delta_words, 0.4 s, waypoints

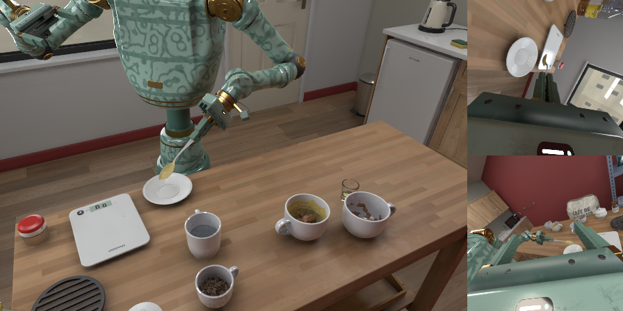R -467 246 941, 86 7 -50, -50 34 -80, 110. L -110 526 848, -61 56 -57, -41 -83 -38, 3. Camera 697, 0 57 82, 100 0 0

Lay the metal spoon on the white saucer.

R right 0 tipaway 0 L left 24 down 61 away 4 tipnear 1 cw 1 tipleft 1 close 3
